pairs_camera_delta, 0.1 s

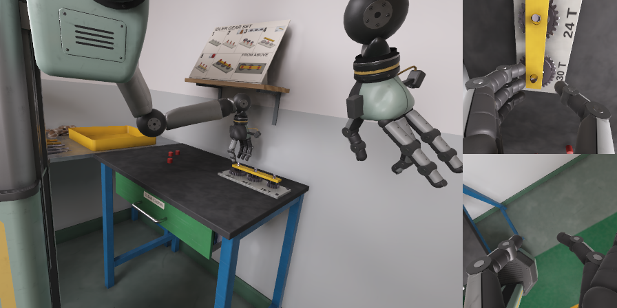R 263 8 425, 28 86 42, 41 28 -87, 50, tips 0 -35 145, 23 102 129, 0 33 147, -23 103 129. L 32 15 1029, -4 95 31, -65 21 -73, 42, tips 0 31 145, 23 -28 146, 0 -29 146, -23 -29 146. Base. Camera 1153, 11 -96 -25

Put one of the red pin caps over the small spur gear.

R: position x=+0 y=+0 z=+0 rotation rx=-0.1 ry=+0.0 rz=+0.0 grip=+1 thumb thumb_x=+0 thumb_y=+0 thumb_z=+0 index index_x=+0 index_y=+1 index_z=+0 middle middle_x=+0 middle_y=+0 middle_z=+0 ring ring_x=+0 ring_y=+0 ring_z=+0 | L: position x=-28 y=-5 z=+14 rotation rx=+0.5 ry=+0.0 rz=+0.3 grip=+1 thumb thumb_x=+0 thumb_y=+0 thumb_z=+0 index index_x=+0 index_y=+0 index_z=+0 middle middle_x=+0 middle_y=+0 middle_z=+0 ring ring_x=+0 ring_y=+0 ring_z=+0 | base forward=+0 left=+0 turn_left=+0.0
